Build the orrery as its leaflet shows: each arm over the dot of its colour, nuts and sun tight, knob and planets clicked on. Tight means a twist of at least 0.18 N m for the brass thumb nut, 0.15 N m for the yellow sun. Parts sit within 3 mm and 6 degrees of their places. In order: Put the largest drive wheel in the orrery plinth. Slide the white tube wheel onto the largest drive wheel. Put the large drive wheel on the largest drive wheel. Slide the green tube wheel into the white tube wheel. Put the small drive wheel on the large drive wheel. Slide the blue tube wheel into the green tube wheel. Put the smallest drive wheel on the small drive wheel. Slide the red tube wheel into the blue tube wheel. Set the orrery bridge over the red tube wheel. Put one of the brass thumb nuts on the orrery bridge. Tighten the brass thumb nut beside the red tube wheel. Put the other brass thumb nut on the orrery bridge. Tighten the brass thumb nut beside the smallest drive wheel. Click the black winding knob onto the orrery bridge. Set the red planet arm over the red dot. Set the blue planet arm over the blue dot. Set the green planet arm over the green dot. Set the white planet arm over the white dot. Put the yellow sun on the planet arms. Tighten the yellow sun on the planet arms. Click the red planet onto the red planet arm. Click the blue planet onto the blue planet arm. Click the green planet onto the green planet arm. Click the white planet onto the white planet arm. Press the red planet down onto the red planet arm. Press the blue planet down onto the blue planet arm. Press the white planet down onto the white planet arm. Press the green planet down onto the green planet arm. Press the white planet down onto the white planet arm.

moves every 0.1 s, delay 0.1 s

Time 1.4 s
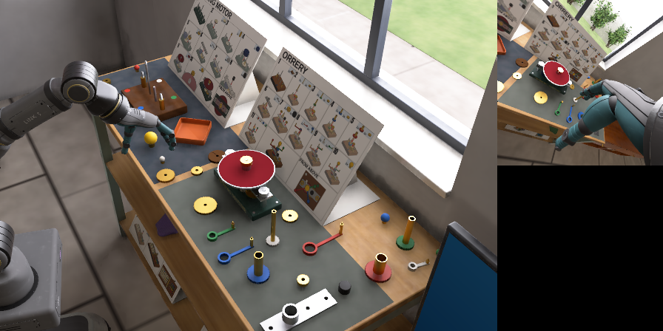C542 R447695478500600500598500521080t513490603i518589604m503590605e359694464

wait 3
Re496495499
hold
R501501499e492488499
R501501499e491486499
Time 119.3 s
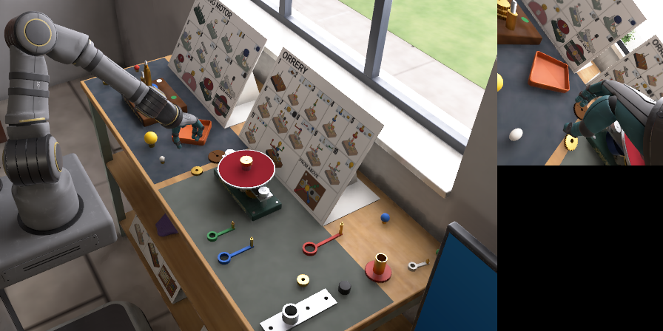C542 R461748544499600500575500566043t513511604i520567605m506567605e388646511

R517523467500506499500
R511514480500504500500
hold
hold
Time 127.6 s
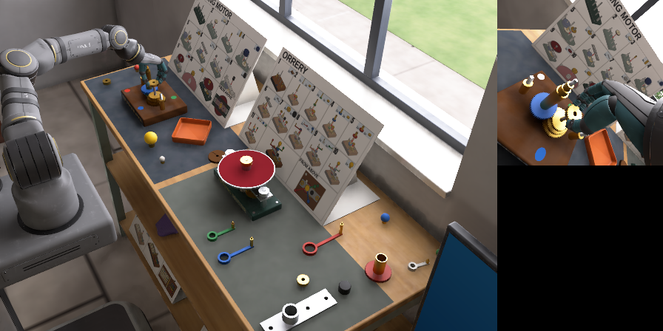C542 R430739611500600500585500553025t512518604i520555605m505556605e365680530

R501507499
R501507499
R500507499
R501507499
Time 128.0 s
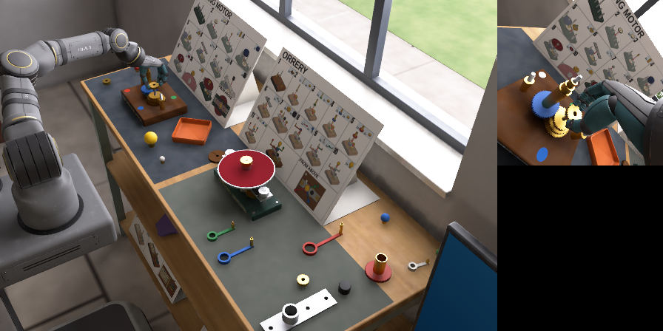C542 R430741611500600500584500553025t512518605i520555605m505556605e365681530

R501507500
R501507500e503500501
R501507500t502511498i499495499e503499501
R501507499e503498501
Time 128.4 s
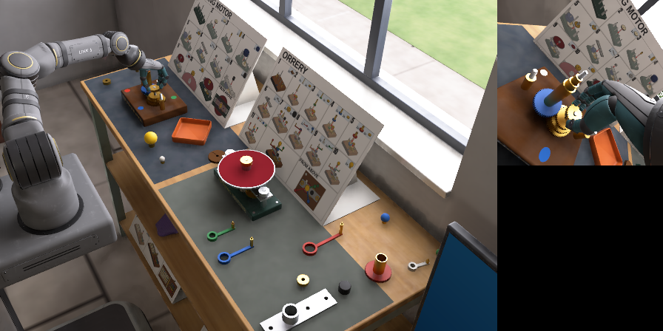C542 R430744611500600500585500553025t512518605i520555605m505556605e365682531

R500507499
R500507499
R500507500
R501507500
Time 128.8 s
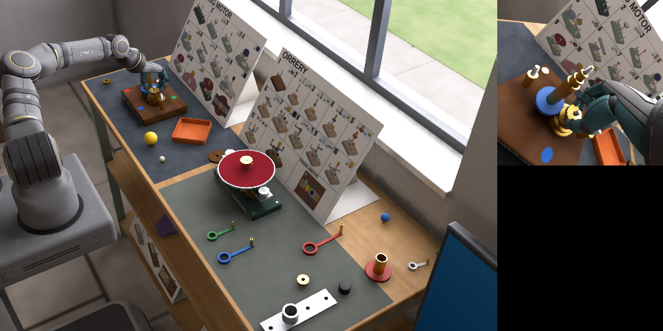C542 R430746611500600500585499553025t513518605i520555605m505555605e366682531

R501505500
hold
hold
hold
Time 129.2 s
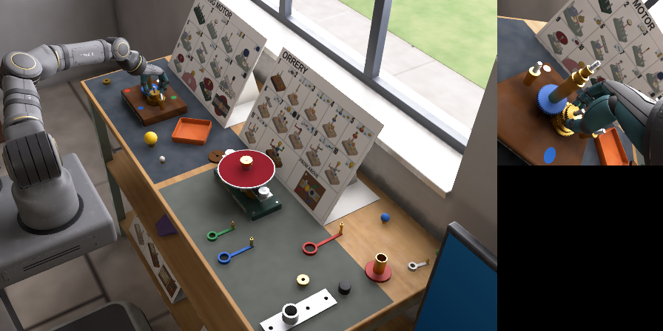C542 R430748611500600500585500553024t513518605i520555605m505555605e366683531

Rt500508499i499497499m500496499
Rt500502500i500499500m500499500
Rt500499500i500501500m500501500
Rt500499500i500501500m500502500
Rt500499500i500502500m500502500
Rt500498500i500503500m500503500
Rt500496500i500507500m500507500
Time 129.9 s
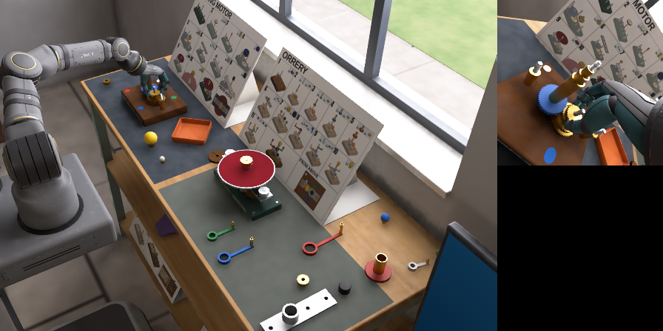C542 R429748611500600500584500553029t513515605i520557605m505557605e366683531

Rt500497500m500506500
Rt500500499
Rt500502500
Rt500502500
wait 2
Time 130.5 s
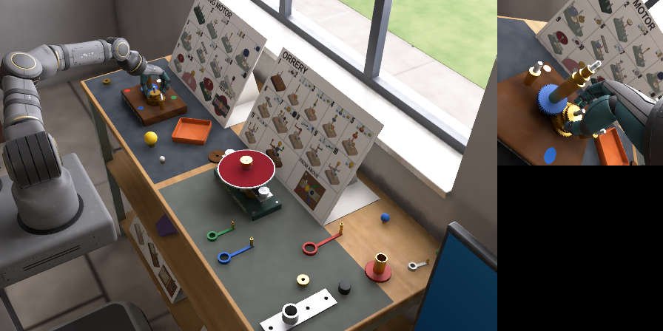C542 R430748611500600500585500553036t513515605i520563605m505564606e366683531

hold
R501493499
R501486499
R501475499
R500469499
R500469500
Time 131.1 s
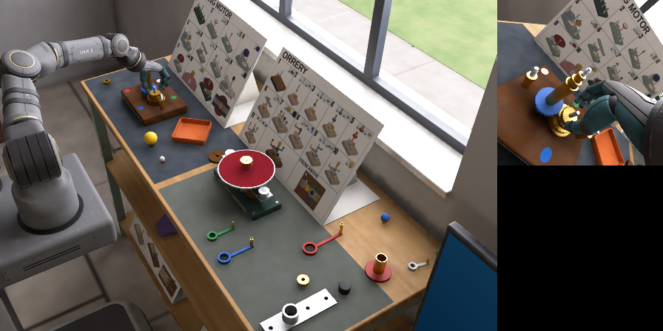C542 R430744611500600500584500553036t513515605i520563605m505564606e366681531

R501474499
R501483499
hold
hold
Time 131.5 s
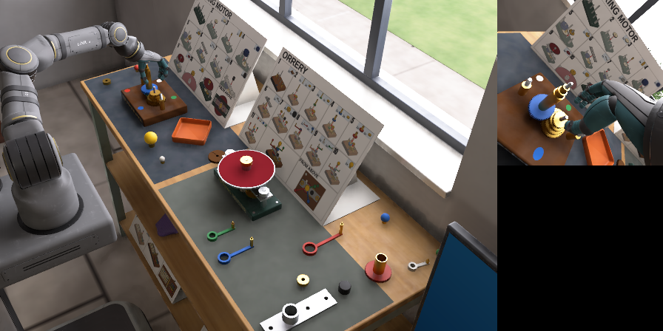C542 R429736611500600500585500553036t513515605i520563605m505564606e366677529

hold
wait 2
B501493500
B504480500
B507464501
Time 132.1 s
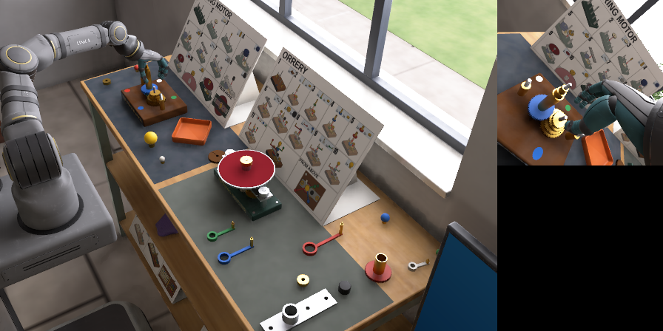C542 R430736610501600500585500553036t513515605i520563605m505564606e366677529

B509451501
B511442501
B512437501
B512436501
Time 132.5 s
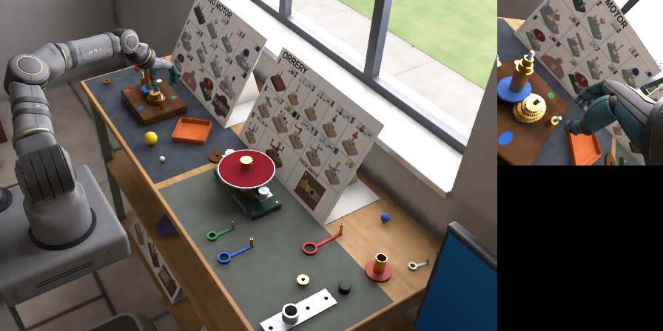C542 R439736599500600500584500554036t513515605i520563605m505564606e377677515

B511440501
B510447501
R500500501 B508458501
B505472501
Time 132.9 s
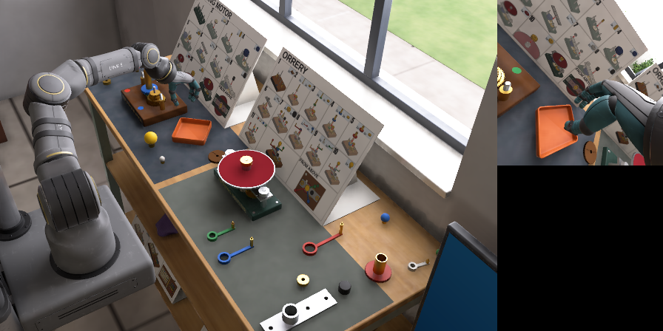C542 R457735578500600500584500554036t513515605i520563605m505564606e393677497

B502487500
hold
hold
hold
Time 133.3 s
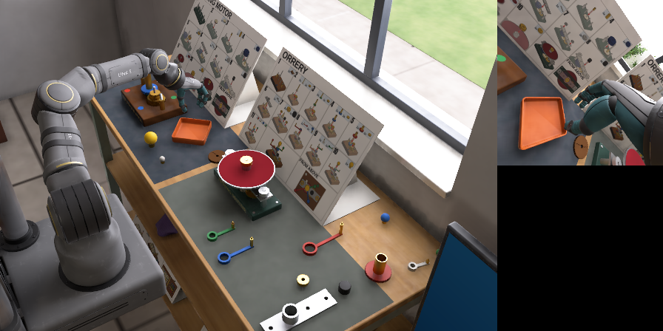C542 R462736573500600500584500554036t513515605i520563605m505564606e398677491

hold
hold
Re505491499
R501500499e510483497
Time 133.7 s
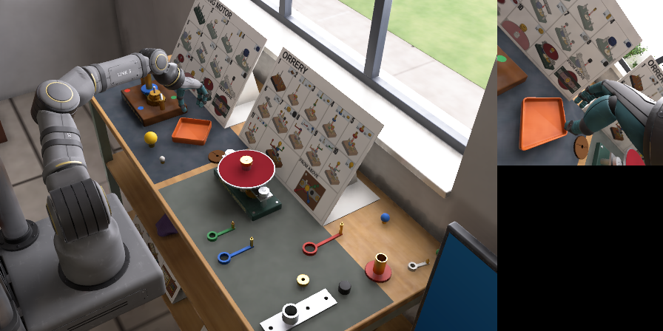C542 R462736573500600500584500554036t513515605i520563605m505564606e398677491

Re515477496
Re518477495
Re519478495
R499495495
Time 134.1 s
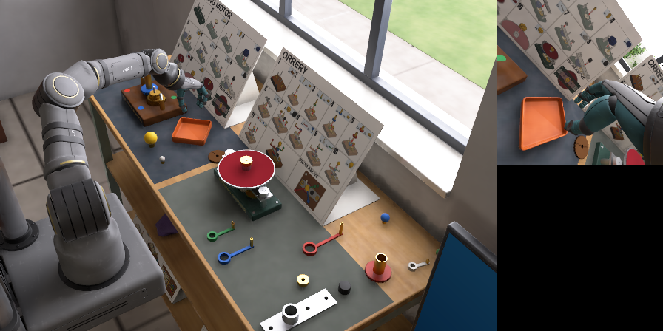C542 R462736573500600500584500554036t513515605i520563605m505564606e402671490

R498490488e504477489
R496482475
R494475463
R492469452
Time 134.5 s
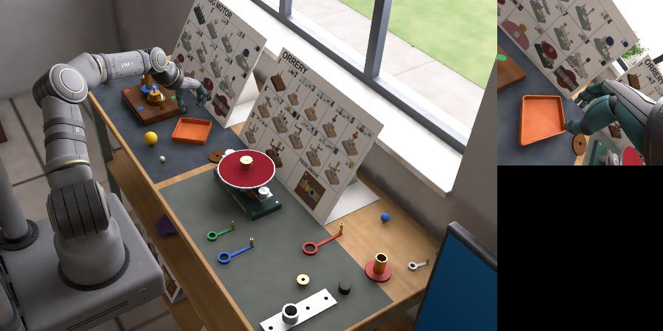C542 R461734570500600501584499554036t513515605i520563605m505564606e404664487

R491466445
R490465442
R490464440
R490465440
